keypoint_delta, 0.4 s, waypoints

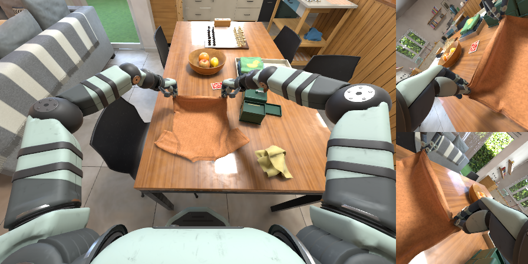R 129 477 552, -14 98 10, -47 -16 87, 0, tips 12 35 103, 18 42 105, 3 41 106, -11 39 102. L -116 478 555, 14 99 10, -48 15 -87, 0, tips 13 -36 105, 19 -45 106, 3 -39 105, -10 -38 102. Base. Head 0 55. Camera 1321, 0 82 57, 100 0 0

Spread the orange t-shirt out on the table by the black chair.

R495534519510500482510504482t505533480i497477487m501487492r500500500 L505539519490500482490504482t505460475i496528485m501512493r500500500 B501500500
